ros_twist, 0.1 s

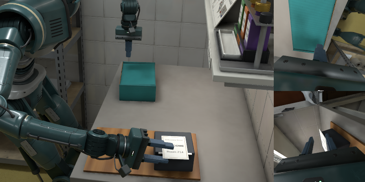R 576 -455 902, 93 27 -26, -25 -8 -97, 40. L 369 157 947, 0 0 -100, -100 -6 0, 0. Base. Camera 586 -1295 1555, -11 87 -48, 99 13 2

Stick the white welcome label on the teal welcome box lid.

right_twist: {linear: {x: -0.004, y: -0.003, z: 0.000}, angular: {x: 0.00, y: 0.00, z: 0.00}}
right_gripper: {position: 0.000}
left_twist: {linear: {x: 0.000, y: 0.000, z: 0.000}, angular: {x: 0.00, y: 0.00, z: 0.00}}
left_gripper: {position: 0.000}
cmd_vel: {linear: {x: 0.000, y: 0.000}, angular: {z: 0.00}}
